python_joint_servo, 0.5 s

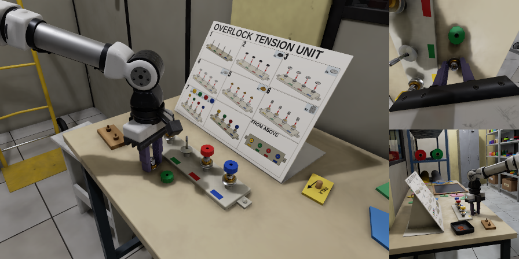R joints -63 95 106 106 89 73 -151, 711 96 14, 0 -1 -100, -95 -32 1, 29. Torso joints 597. Camera 478 -342 417, 54 65 -54, 78 -62 3
arm.servo_j([-1.098, 1.664, 1.850, 1.854, 1.548, 1.273, -2.637])
arm.gripper.move(0.029)
torso.move(0.597)

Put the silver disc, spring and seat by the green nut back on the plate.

arm.servo_j([-1.057, 1.758, 1.729, 1.787, 1.409, 1.374, -2.598])
arm.gripper.move(0.025)
